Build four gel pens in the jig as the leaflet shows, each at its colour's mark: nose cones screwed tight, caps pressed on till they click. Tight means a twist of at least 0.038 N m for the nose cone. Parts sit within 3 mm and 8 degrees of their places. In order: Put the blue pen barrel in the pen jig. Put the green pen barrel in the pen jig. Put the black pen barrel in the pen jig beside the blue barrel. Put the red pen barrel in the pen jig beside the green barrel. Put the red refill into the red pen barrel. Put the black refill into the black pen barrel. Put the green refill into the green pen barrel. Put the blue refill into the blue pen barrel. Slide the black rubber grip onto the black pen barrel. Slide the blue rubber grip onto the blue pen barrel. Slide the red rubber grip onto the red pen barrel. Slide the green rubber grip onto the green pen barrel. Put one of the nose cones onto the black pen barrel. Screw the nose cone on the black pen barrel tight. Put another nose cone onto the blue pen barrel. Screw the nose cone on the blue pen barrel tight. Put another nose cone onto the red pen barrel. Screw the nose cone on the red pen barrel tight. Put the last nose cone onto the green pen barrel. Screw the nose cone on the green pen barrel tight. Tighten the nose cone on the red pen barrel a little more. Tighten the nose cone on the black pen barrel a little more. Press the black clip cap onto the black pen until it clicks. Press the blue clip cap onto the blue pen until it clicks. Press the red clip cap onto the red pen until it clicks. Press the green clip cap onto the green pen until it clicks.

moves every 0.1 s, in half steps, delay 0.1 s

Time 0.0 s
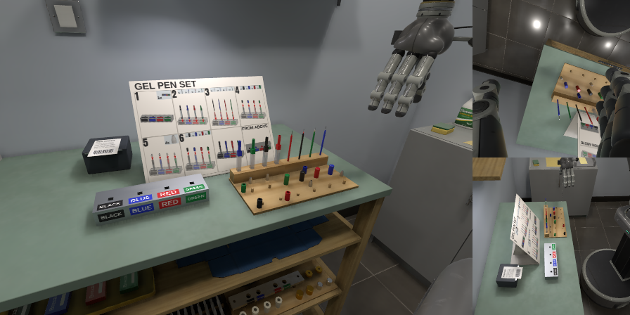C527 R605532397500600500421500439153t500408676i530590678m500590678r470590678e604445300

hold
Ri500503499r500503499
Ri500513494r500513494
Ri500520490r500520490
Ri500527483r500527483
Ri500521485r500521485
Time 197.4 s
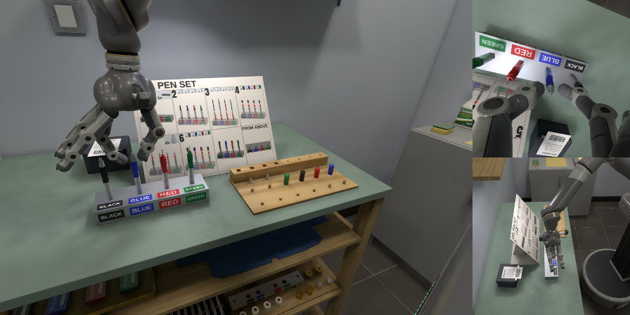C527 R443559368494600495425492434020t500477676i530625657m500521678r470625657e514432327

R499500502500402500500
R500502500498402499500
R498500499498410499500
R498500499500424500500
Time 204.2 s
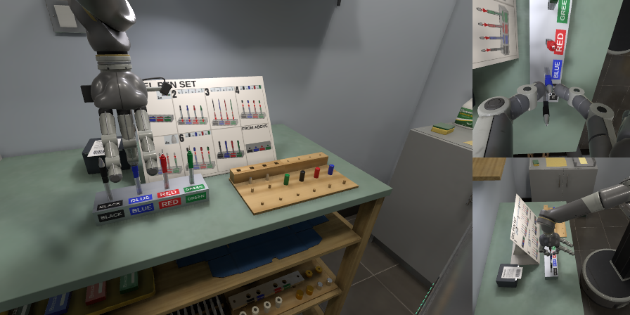C527 R443560368504600492546491411014t500479676i530625657m500516677r470625657e471448290

R498500499500398500500m500502501
R500498500500396500500
R500498500500396500500
R500500500500396500500
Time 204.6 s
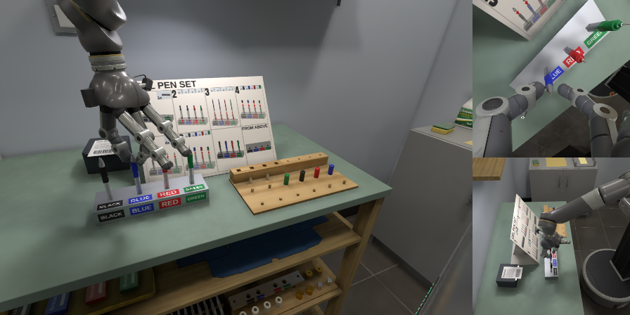C527 R443559368508600497594491467020t500477676i530625657m500520678r470625657e475443292

R500500500500396500500
R501500498500396500500
R501498498500396500500
R500498500500398500500
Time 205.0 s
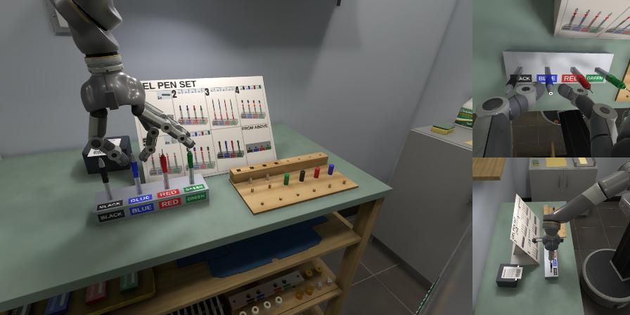C527 R443560368508600504589491546020t500478676i530625657m500521678r470625657e480436295

R500500500500396500500
R502500501500396500500
R503498499500398500500
R501498498499396502500
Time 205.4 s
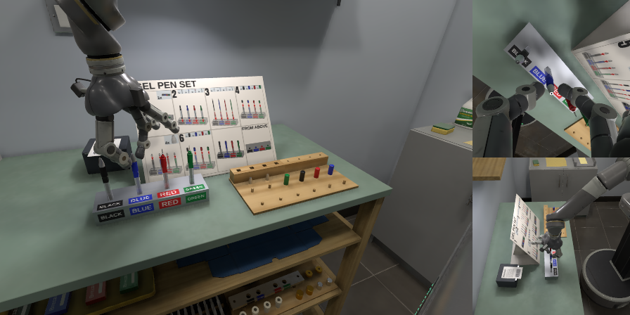C527 R443560368503600509528491596020t500478676i530625657m500521678r470625657e487430300

R501500498499396502500
R501500503500396500500
R502500501500396500500
R502500501498396499500
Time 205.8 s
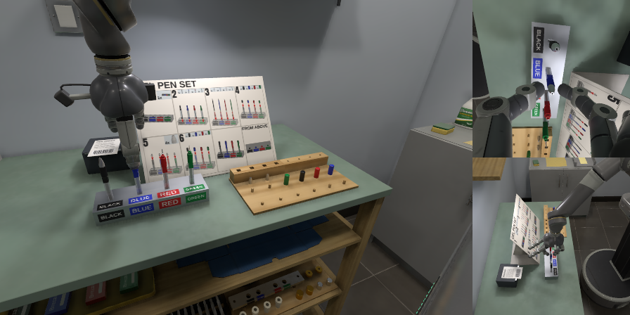C527 R443560368496600508450491586020t500478676i530625657m500521678r470625657e497426308

R502500501498398499500
R501500503499400502500
R501500503499400502500
R502500501500402500500
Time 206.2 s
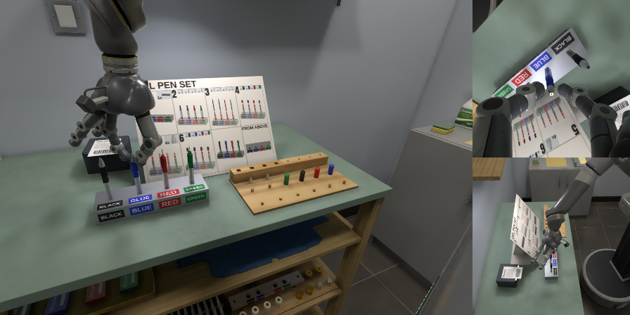C527 R443559368492600503403491524020t500478676i530625657m500521678r470625657e506427317

R500500500500402500500
R498500499498400499500
R500502500498402499500
R501500503500402500500
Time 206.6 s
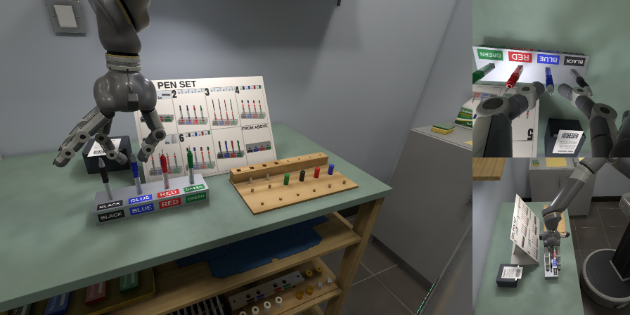C527 R443559368493600496414492449020t500478676i530625657m500521678r470625657e513431325

R500500500500400500500
R498500499500400500500
R500502500500404500500
R500500500500418500500
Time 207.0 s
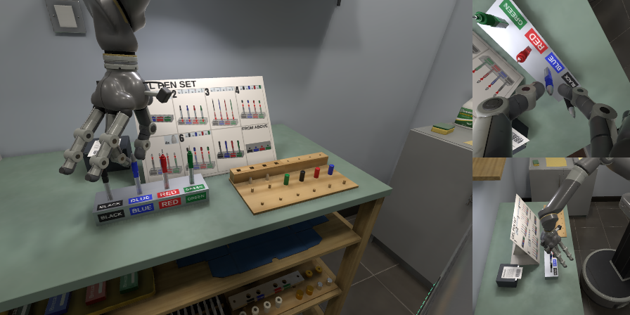C527 R443559368498600492474492404020t500478676i530625657m500521678r470625657e515436331

R500500500500436500500
R498500499500464500500
hold
hold
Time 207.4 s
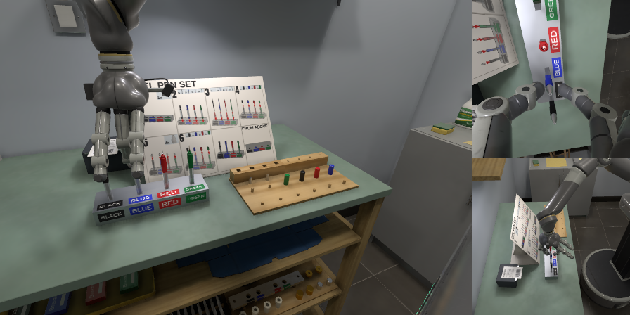C527 R443559368502600492522492403020t500478676i530625657m500521678r470625657e516439333

hold
Rt500506500m500490500
Rm500487497
Rm500488497
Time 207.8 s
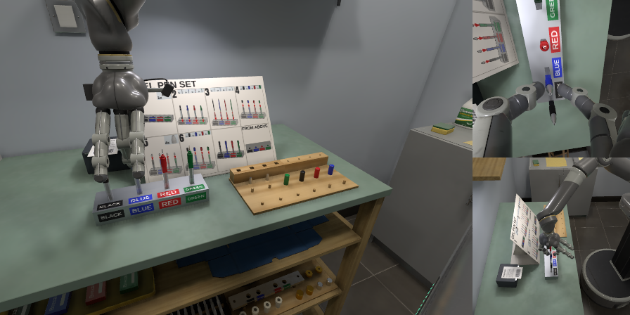C527 R443559368502600492522492403017t500479676i530625657m500518678r470625657e515439333

Rm500492497
Rt500504500m500487495
Rt500506500m500484493
Rt500509499m500483492
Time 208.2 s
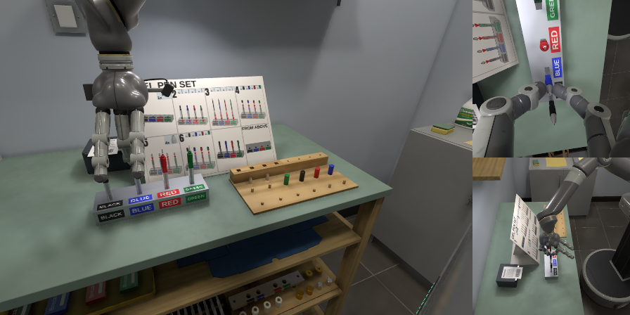C527 R443559368502600492522492403007t500481676i530625657m500511677r470625657e515439333

Rt500511497
Rt500514495m500484492
Rt500515493
hold
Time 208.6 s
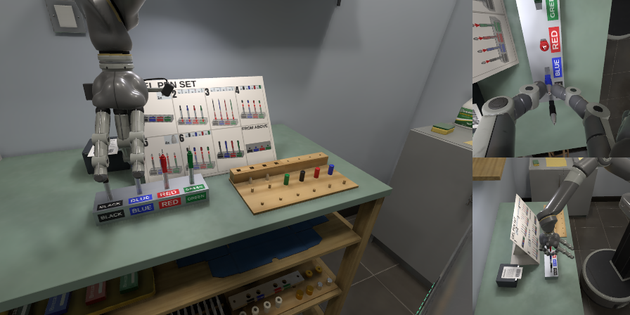C527 R443559368502600492522492403005t500481678i530625657m500510677r470625657e515439333

hold
hold
R500498500500526500500
R502498501500556500500
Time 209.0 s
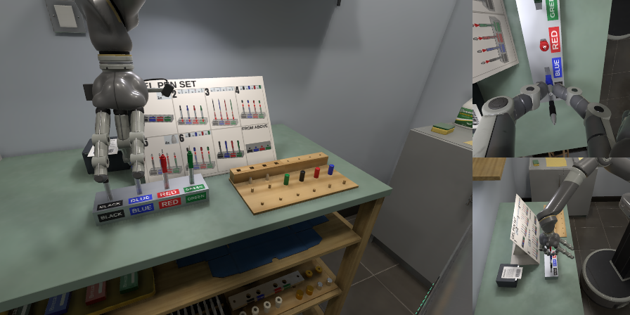C527 R443560368502600492522492403005t500483676i530625657m500511677r470625657e515439333

R502500501500578500500
R500500500500594500500
R500498500500598500500
R501500498500598500500
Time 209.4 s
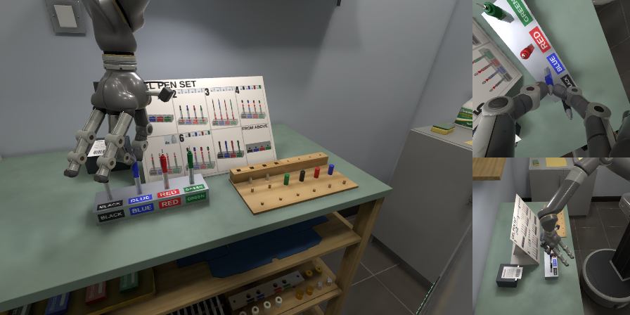C527 R443560368497600492466492406005t500484676i530625657m500512677r470625657e515436330

R502498501500600500500
R501500498500600500500
R500500500500600500500
R501500498500598500500
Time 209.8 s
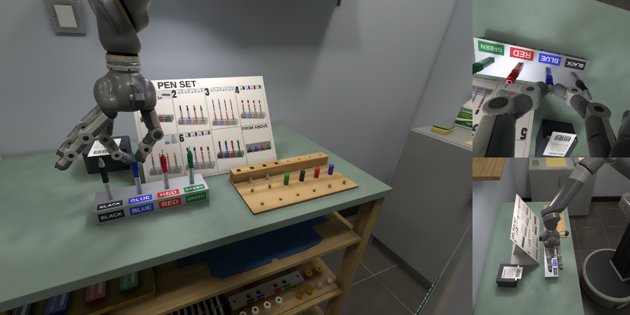C527 R443560368493600496410492457005t500484676i530625657m500512677r470625657e512431325

R500498500502598501500
R501500498502600501500
R500498500500600500500
R498500499500602500500
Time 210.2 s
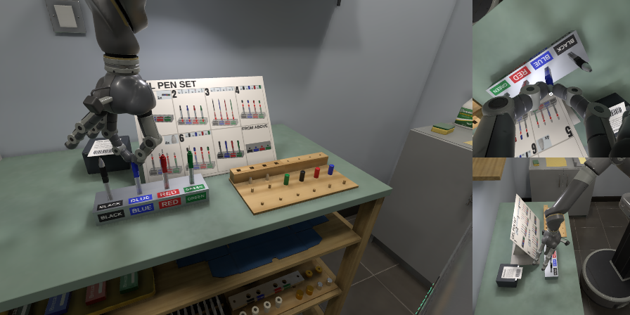C527 R443560369492600503406491532005t500484676i530625657m500512677r470625657e506427317

R498500499500604500500
R500500500500604500500
R500500500500604500500
R500500500501604498500
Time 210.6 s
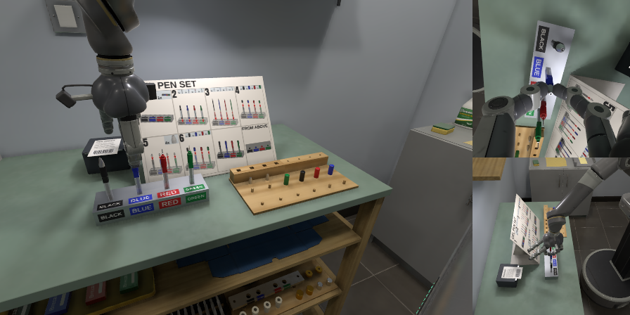C527 R443560369496600507457492590005t500484676i530625657m500512677r470625657e497427308

R500500500501604498500
R498500499503604499500
R500500500500604500500
R500500500500604500500
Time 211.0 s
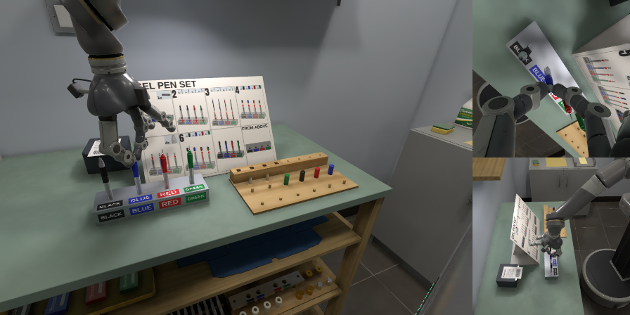C527 R443560369502600508527492596005t500484676i530625657m500512677r470625657e487431300

R502500501501604498500
R500500500501602498500
R500502500500604500500
R499502502500604500500
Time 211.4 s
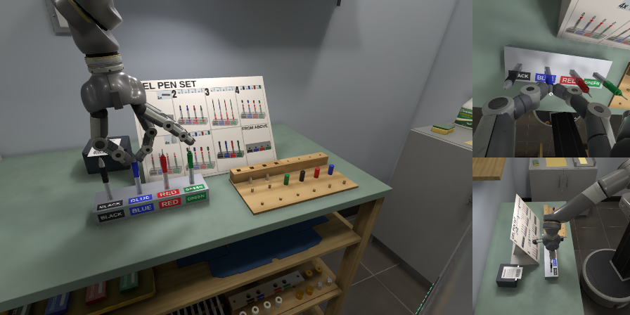C527 R443560368508600503592491537005t500484676i530625657m500512677r470625657e479437295

R501500503500604500500
R502500501500604500500
R501500498500602500500
R502500501500604500500
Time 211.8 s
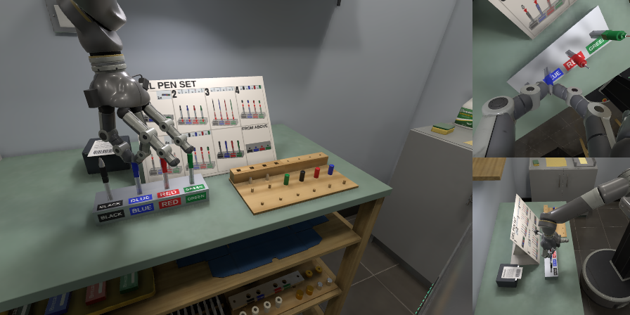C527 R443560369508600497594491468005t500484676i530625657m500512677r470625657e474443292

R502500501500594500500
R502502501500576500500
R502500501500550500500
R501500498500522500500
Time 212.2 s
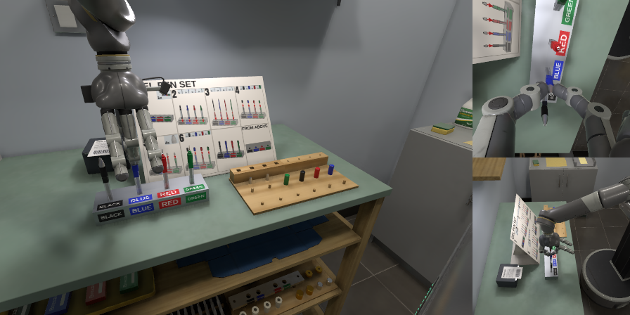C527 R443560369503600492541491409005t500484676i530625657m500512677r470625657e471448290

hold
R500500500
hold
Rt500499500m500497499
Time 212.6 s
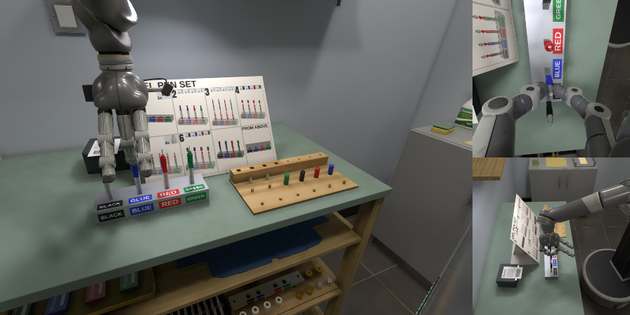C527 R443560368503600492532492406005t500483676i530625657m500512677r470625657e471449290

Rt500499500m500499500
Rt500499500m500501500
Rt500499500m500503500
Rt500498500
hold
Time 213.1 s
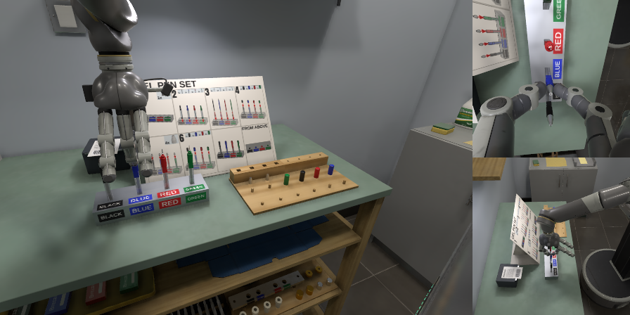C527 R443560368503600492533491406010t500481676i530625657m500514678r470625657e471449290

Rm500502500
Rm500502500
Rt500500499m500502500
hold
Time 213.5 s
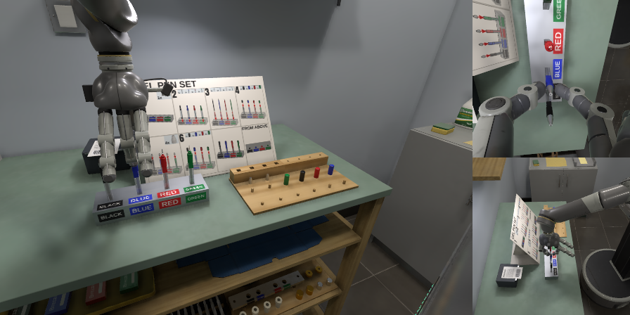C527 R443560368503600492533491406014t500479676i530625657m500516678r470625657e471449290

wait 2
R500492500
R500480500
R502466501
R504454500
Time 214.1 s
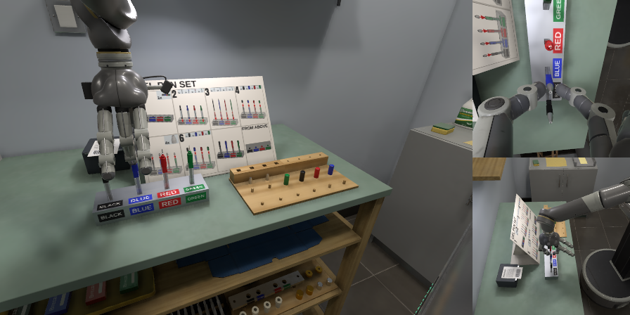C527 R443558368502600492533492406014t500480676i530625657m500517678r470625657e471447289

R518452505500496500500
R540464515501490498500
R564476524499476497500
R584486530502460496500
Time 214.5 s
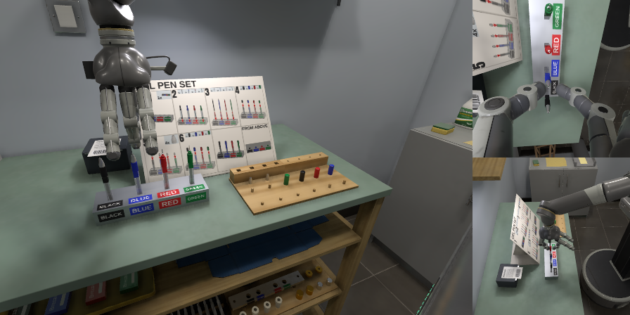C527 R447548370503600493536492407015t500480676i530625657m500517678r470625657e474441289

R594494533504446497500
R598498534505436496500
R596506533505430496500
R593512531506428497500
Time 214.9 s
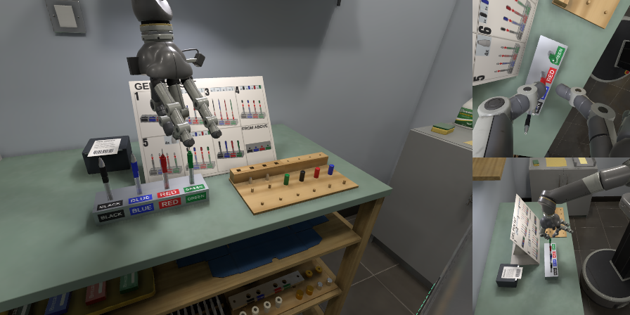C527 R468547377507600497569493428015t500480676i530625657m500517678r470625657e481433293

R593518531507428499500
R591522530507428499500
R588532530507428499500
R587542530506428501500
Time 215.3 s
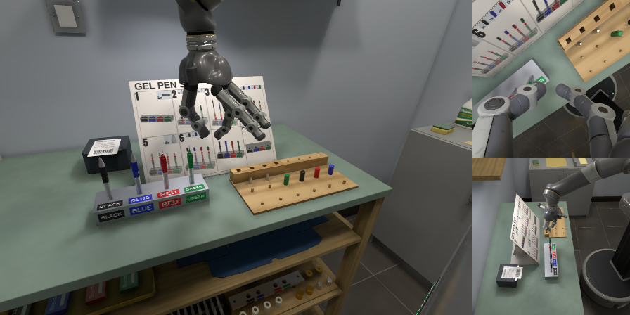C527 R486550384507600505595494469015t500480676i530625657m500517678r470625657e492425300

R583552528507434504500
R578564525507442504500
R560574519505454503500
R540580515504468502500
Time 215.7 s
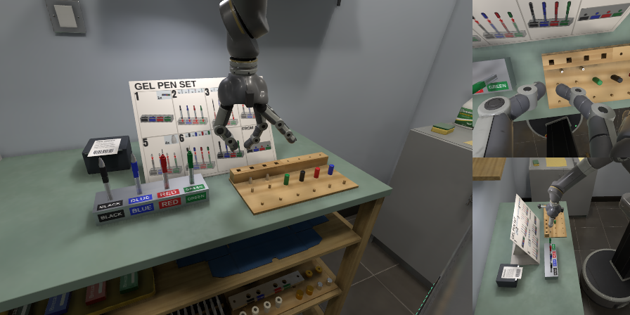C527 R506562391500599513596496527015t500480676i530625657m500517678r470625657e507423313

R523570508502484501500
R510548503
R501526498500500500500
R498510499
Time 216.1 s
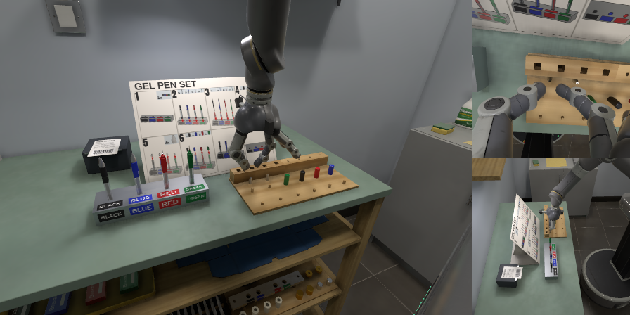C527 R512576393498599514591496542015t500480676i530625657m500517678r470625657e514429325

hold
hold
hold
R500506500
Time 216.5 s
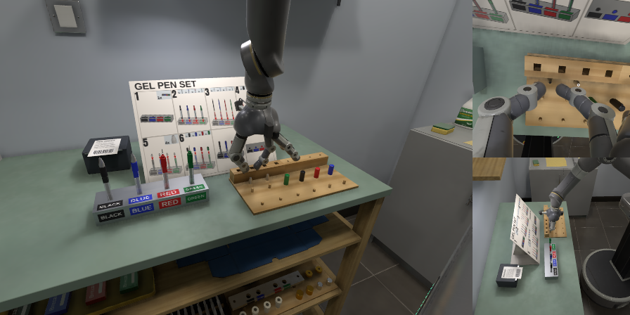C527 R512578393498599514591496542015t500480676i530625657m500517678r470625657e514430325

R502516501
R502524501
R502528501
R501526498
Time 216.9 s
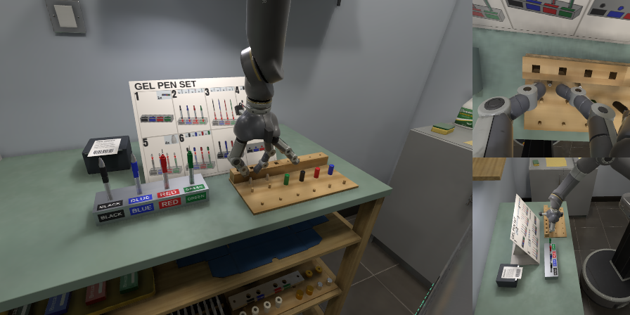C527 R512582394498599514591496542015t500480676i530625657m500517678r470625657e514432327

R500522500
R500518500
R500514500
R500506500
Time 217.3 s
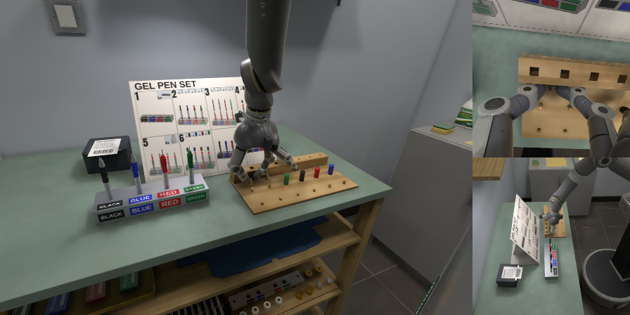C527 R512587393498599514591496542015t500480676i530625657m500517678r470625657e514436330

hold
hold
R500500500t500506500m500489497
hold
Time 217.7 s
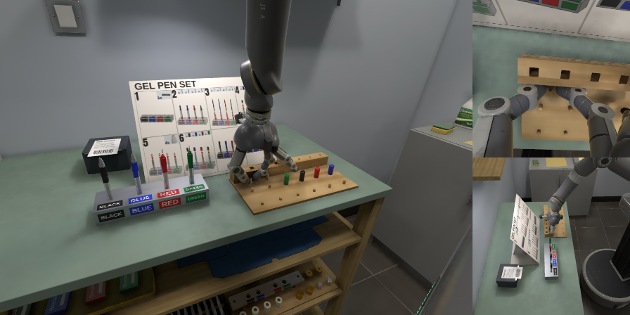C527 R512587393498599514591496542014t500480676i530625657m500517678r470625657e514436330

Rm500491498
Rt500503500m500494499
Rt500505500m500491498
Rt500506499m500488496
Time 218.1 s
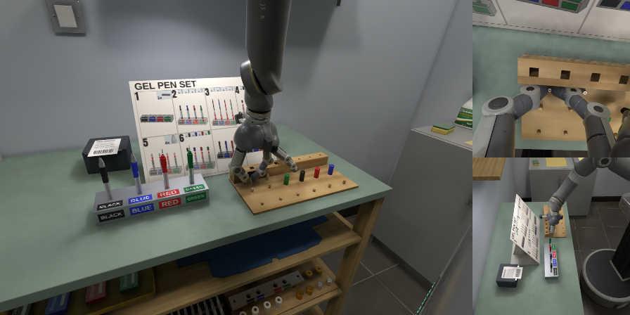C527 R512587393498599514591496542003t500483676i530625657m500509677r470625657e514436330

Rt500508499m500486495
Rt500509497m500485493
Rt500510496m500485492
hold
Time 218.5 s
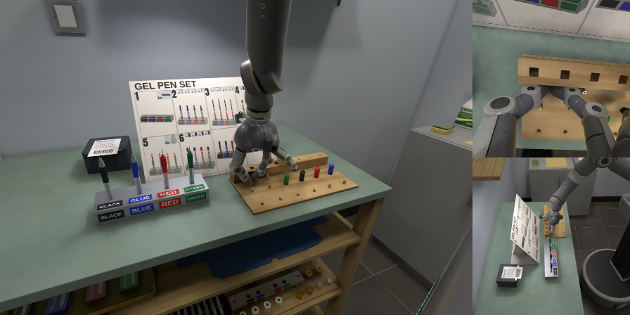C527 R512587393498599514591496542001t500484677i530625657m500508677r470625657e514436330

hold
hold
R500488500
R500472500
R496448498502496501500
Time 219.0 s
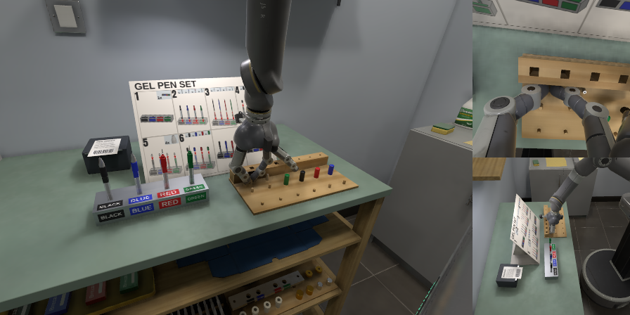C527 R512586393498599514591496542000t500484677i530625657m500508676r470625657e514435329

R491428495499490502500
R477412492499482502500
R461408488497474501500
R446414482496468503500
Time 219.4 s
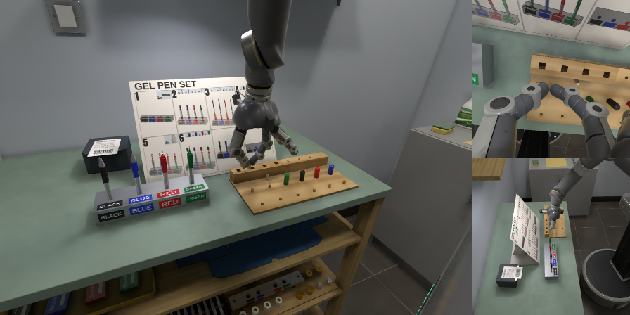C527 R510571393495599514587497549000t500484677i530625657m500508676r470625657e516425322

R434424479496466503500
R428436476496464503500
R420446474496462503500
R415456471496462503500
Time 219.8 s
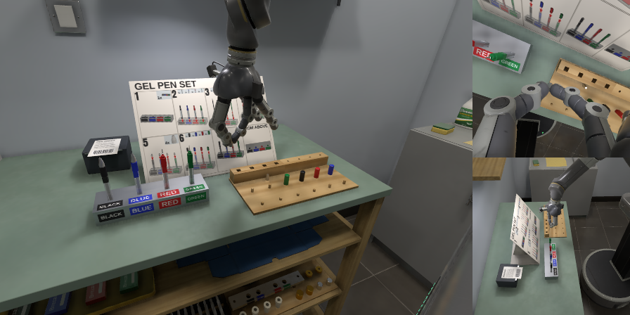C527 R496554388490599511572499570000t500484677i530625657m500508676r470625657e517416312

R409464470496464503500
R406474468497466501500
R401486468497470501500
R407502469497478501500
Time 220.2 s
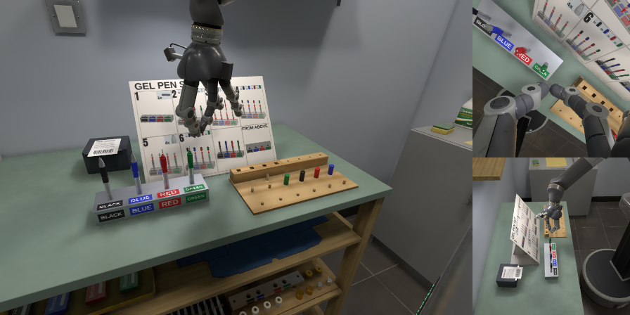C527 R476546381487599506550501587000t500484677i530625657m500508676r470625657e514414307

R421516473497486501500
R448524483
R477524492499498502500
R494514499
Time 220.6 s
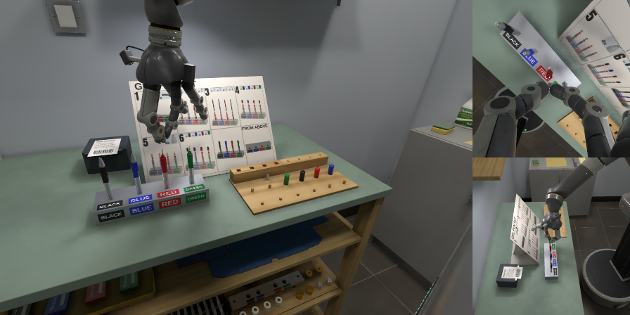C527 R459548375487599502539503592000t500484677i530625657m500508676r470625657e507418307

R500504500
hold
hold
R501506503499500502500
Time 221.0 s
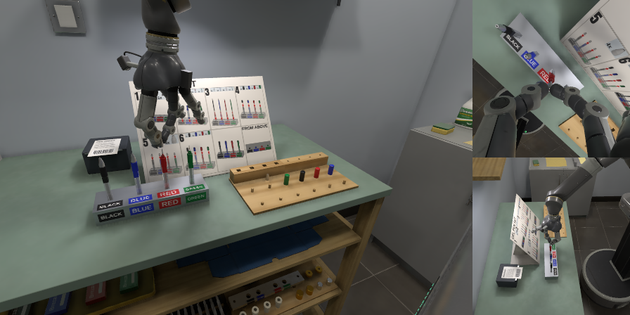C527 R458550375486599502539503592000t500484677i530625657m500508676r470625657e507419308

R503512504
R501516503499500502500
R500516500
R500516500
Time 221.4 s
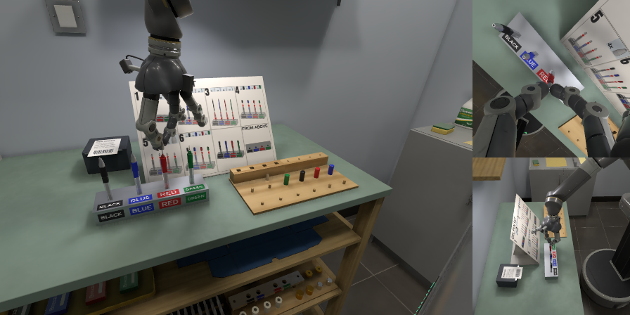C527 R458553375485599501539504592000t500484677i530625657m500508676r470625657e507420309

R500514500
R500510500
R500508500
R500506500
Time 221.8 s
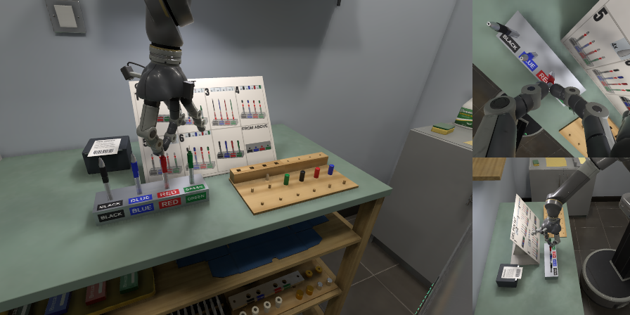C527 R458556375485599501539505592000t500484677i530625657m500508676r470625657e506421311

R500506500
hold
hold
hold
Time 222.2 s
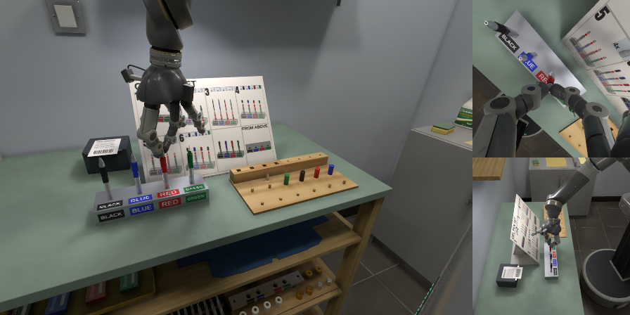C527 R458557375485599501539505592000t500484677i530625657m500508676r470625657e506422311

Rt500501499m500499499
Rm500499500
Rt500499500m500501500
Rt500498500m500501500
Rt500497500m500502500
Rt500496500m500503500
Rt500494499m500509500
